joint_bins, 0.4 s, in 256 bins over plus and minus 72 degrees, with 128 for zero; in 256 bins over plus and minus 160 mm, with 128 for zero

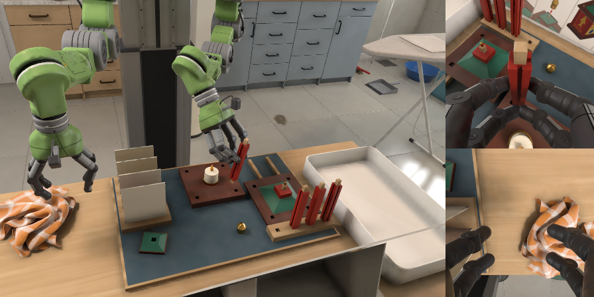R joints 14 15 75 20 125 142 -161, 578 -322 153, 0 0 -100, 2 -100 0, 62, tips 18 -39 147, 18 39 147, -18 39 146, -18 -39 147. L joints -32 -21 80 54 109 111 -70, 561 70 146, 56 32 -76, 53 -85 3, 12, tips 19 13 146, 18 -15 146, -18 -5 145, -18 5 145. Torso joints 675. Base. Camera 1200 -234 679, -75 31 -59, 33 94 8

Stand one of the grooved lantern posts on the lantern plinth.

128 128 128 128 128 128 128 126 128 128 128 128 128 128 128 128 128 128 128 128 130 112 129 144 140 109 121 0 128 128 128 128 128 128 128 128 128 128 128 128 128 128 128 128
